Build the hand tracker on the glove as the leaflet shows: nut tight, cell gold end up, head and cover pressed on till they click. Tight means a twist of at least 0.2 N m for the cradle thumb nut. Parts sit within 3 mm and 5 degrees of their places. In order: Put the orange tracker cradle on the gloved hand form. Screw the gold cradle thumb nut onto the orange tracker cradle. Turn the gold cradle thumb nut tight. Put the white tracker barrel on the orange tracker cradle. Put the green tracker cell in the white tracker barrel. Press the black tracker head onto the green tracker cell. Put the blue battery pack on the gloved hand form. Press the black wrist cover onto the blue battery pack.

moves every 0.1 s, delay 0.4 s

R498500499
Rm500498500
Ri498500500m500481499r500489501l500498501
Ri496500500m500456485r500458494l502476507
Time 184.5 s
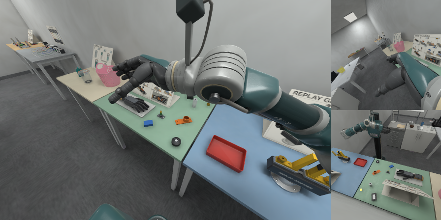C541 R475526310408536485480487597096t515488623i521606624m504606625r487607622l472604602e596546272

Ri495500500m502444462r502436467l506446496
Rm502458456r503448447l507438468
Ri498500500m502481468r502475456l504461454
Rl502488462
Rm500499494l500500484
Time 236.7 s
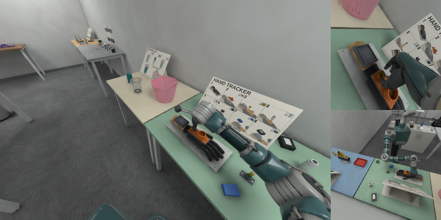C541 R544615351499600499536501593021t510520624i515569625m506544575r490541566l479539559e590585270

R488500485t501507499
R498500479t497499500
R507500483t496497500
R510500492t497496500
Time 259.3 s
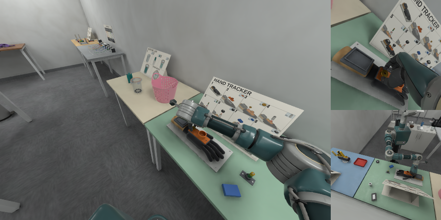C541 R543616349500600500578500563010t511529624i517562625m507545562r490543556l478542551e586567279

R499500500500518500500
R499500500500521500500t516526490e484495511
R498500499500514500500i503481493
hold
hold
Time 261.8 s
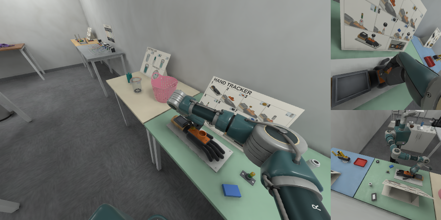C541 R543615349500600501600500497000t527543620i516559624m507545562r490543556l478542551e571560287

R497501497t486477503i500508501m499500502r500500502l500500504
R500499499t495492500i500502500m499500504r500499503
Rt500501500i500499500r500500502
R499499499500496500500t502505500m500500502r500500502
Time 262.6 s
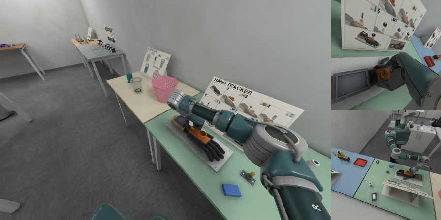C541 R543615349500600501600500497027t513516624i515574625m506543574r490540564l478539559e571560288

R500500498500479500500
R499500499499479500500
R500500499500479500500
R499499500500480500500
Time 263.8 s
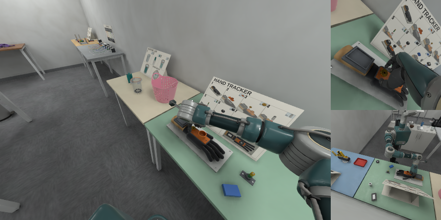C541 R542615349500600500572500570023t515520624i515574625m506543574r490540566l478539560e588555279

R499500500500479500500
R499499500500479500500
R499500499500480501500
R499500499500480501500
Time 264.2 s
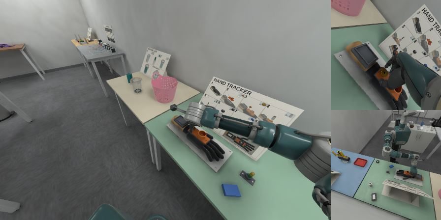C541 R542615349499600500546501589023t515520624i515574625m506543574r490540566l478539560e595554273

R499500500500479500500
R499500500500479500500
R499500500500479500500e508497492
R499499499500484501500
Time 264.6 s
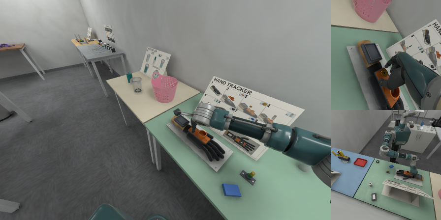C541 R542614349499600500522500598023t515520624i515574625m506543574r490540566l478539560e599552270

R499499500
R499500500500498500500
hold
Rt500502500i500498500
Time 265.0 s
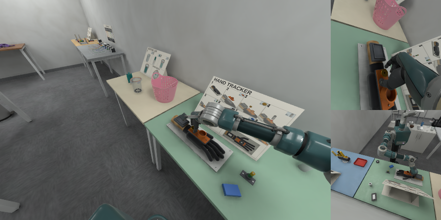C541 R542615349499600499493501600023t515520624i515574625m506543574r490540566l478539560e602553266

R499500499t501508499i501492499m500500499r500501498l501500499
Rt500503500i500498500m500500501r500500499l501500500
Rt500499500m500500501
Rr500500501
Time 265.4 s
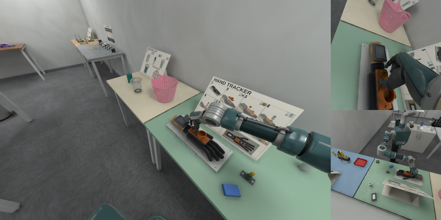C541 R542615349499600499485500599023t515520624i515574625m506543574r490540566l478539560e603552266

hold
Ri500501500
Rt500502500i500498500
R499500500t500505499i500496499m500500499
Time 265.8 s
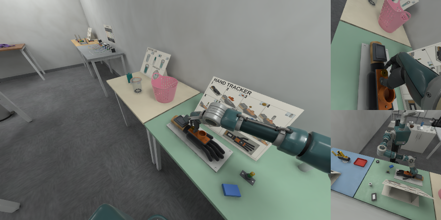C541 R542615349499600499486500599020t515522624i515572625m506543574r490540566l479539559e603552266

R499501501501500500500t501512498i501489498m500500497r500500497l500500498
Rt500504500i500497500m500501500r500499500l500499500
R499500500t500498501i500499501m500500501r500500501
Rt500501500i500500501r500500501l500500501
Rt501514496i501487496m500500498r500501498l500501498
Rt502526491i503476491m500500497r500500497l501500497
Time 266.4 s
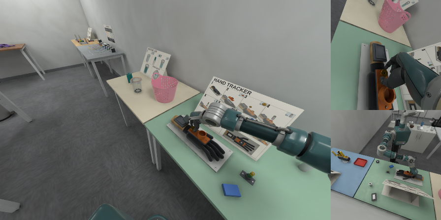C541 R542615349499600500486500599012t515528623i516565624m506543573r490540565l479539559e603553266

Rt503527490i504476490m500500497r500500497l501500497
Ri504477491m500500497r500500497l501501497
R499499500500502500500m500500497r500500497l501500498
R498499500500511500500m500500497r500500497l500500498
R499499500500522500500m500500497r500500497l500500498
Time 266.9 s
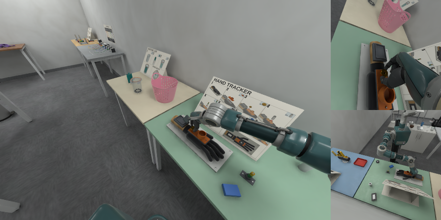C541 R542615349499600500486500599010t515529623i515563624m506543572r490540564l479539558e603553266

R499499500500529500500
R500499500500529499500m500500497r500501497l500501498
R500499500500519499500t509526491m500500497l500501498
hold
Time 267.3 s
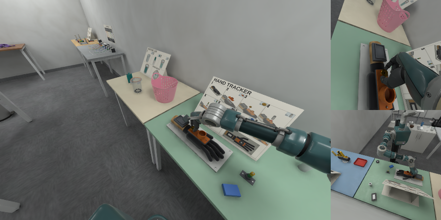C541 R542615349499600500491500600009t514529623i515563624m506543569r490540561l479539555e603553266

Rt515526491m500501498r500501499l500501499
hold
hold
R501499499500510500500t515527491m500501499r499501499e496497506
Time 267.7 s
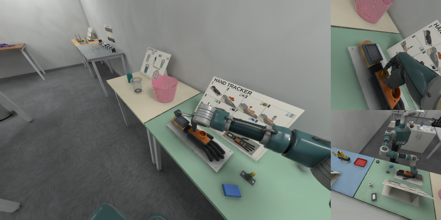C541 R542615349499600500525500597009t507529623i516563624m506544565r490541558l479540552e599554270

R501499499500517500500
R501499499500515499500t516527490r499502499
hold
Ri503479492
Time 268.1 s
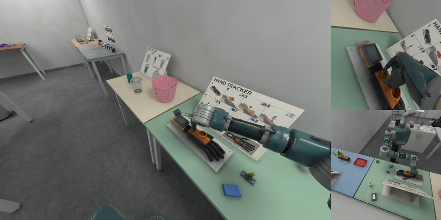C541 R542615349499600500529500596009t507529623i516563624m506545563r490541557l478541551e598554271

hold
Rt506525491
Rt503513496i501489496
R504500498t499500500i500499500
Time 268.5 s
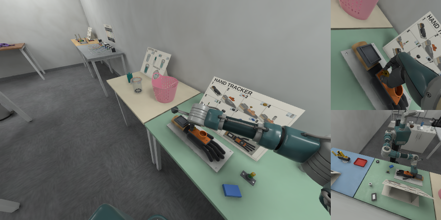C541 R542615349499600501541500591008t516530623i516562624m506545562r490543556l478541551e596554273

Rt494494501i500502500
Rt494494501i500502500
R503499498t496496500i500502500
R502498498t497498500i500502500
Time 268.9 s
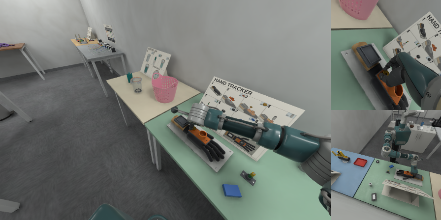C541 R542615349499600501541500591004t522534623i516562624m507545562r490543556l478541551e596554273

R499497499t498491500i500510500m500499504r500498504l500500502
R498497500t497489500m500498507r500499503l500499503
R498498500t498492500m500499508r500498507l501497504
Rt499498501i499502501m500499507r500500504l501498505
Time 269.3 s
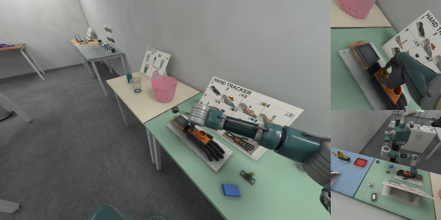C541 R542615349499600501542500591013t517527624i516565625m506545562r490543556l478541551e596554273

Rm500500505r500500504l500500503
Rt500501500r500500502l500500503
Rr500500502
R499498498t500498500i500502500m500500501l501500502
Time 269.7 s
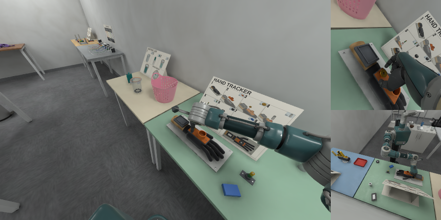C541 R543614349499600500542500591027t515517624i516575625m506543570r490541561l478539555e596553273

R505489493501502502500t500493500i500507500r500500502
R514480486502505504500t500494500r500499501
R529479476503510506500e528492471
R540485468504514508500r500499501e536497459
R548490465505515509500e538502450
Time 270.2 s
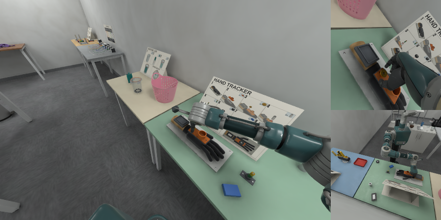C541 R543614349499600500542500591027t515517624i515576626m507543574r490541565l479539559e597553272

R549494466506515509500e535506447
R550496468506515508500e531505444
R550496469507516508500
R551497469507516507500
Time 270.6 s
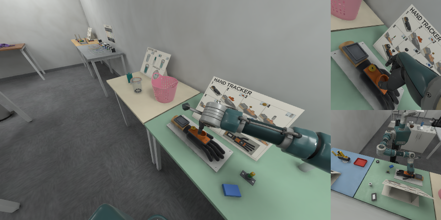C541 R555607339490599506555500584035t515512624i515582626m506543574r490540566l479539559e610552257

R551499469507515507500
R551499471508515507500e512504439
R551499472508515506500e507502442
R551500472509515505500e503503442
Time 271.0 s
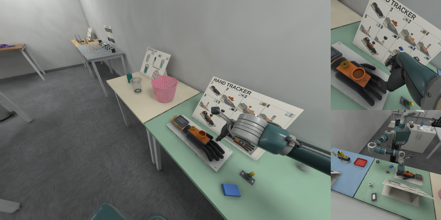C541 R575604327482596519572500570035t515512624i515582626m506543574r490540566l479539559e621554234

R552501472509515505500e499502445
R552502473509516505500
R552502474510516504500
R552503475510516503500
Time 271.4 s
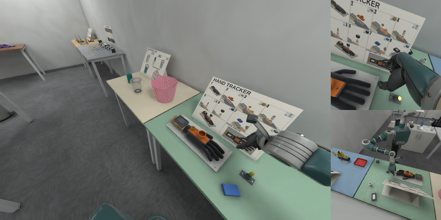C541 R594604317479592532583500555035t515512624i515582626m506543574r490540566l479539559e624555216

R553503475510515503500
R552504476510515503500
R553506477511516502500
R553507479511516501500
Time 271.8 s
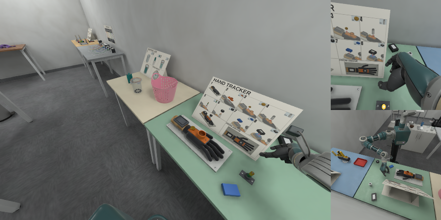C541 R618605306482585550594500534035t515512624i515582626m506543574r490540566l479539559e622557191

R552509481511515501500
R549510485510514500500
R545512489509513500500
R534512495506510499500
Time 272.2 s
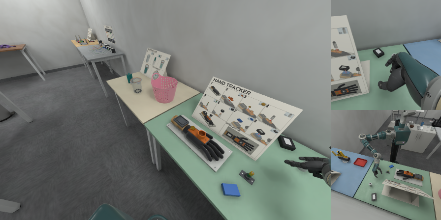C541 R637606298490577563599500516035t515512624i515582626m506543574r490540566l479539559e620556182

R522511501504507499500
R510508504
R503504504
R499501502
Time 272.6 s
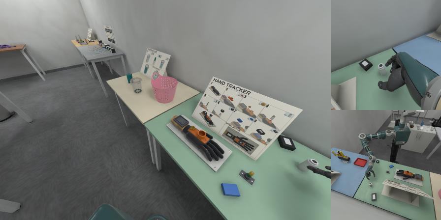C541 R660611292504567574600501494035t515512624i515582626m506543574r490540566l479539559e619558180

R498500502
hold
R499500500
hold
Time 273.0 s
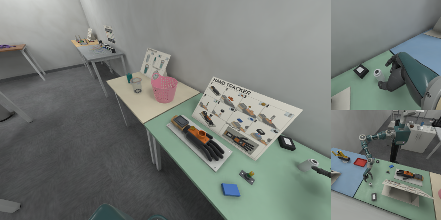C541 R665614293507565576600500490035t515512624i515582626m506543574r490540566l479539559e619559182

hold
hold
hold
hold
R498498499
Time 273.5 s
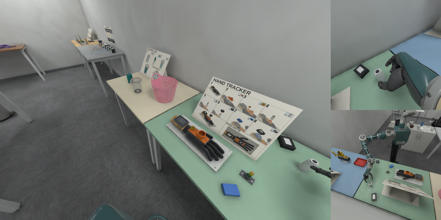C541 R665614293507565576600500490035t515512624i515582626m506543574r490540566l479539559e620559183

hold
hold
R499499500
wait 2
R500504502e502499505
R502510505t500503500i500497500
R503514508t500504500i500496500r500500499
R503517509t501511499i501490499m500500498r500501498l500500498
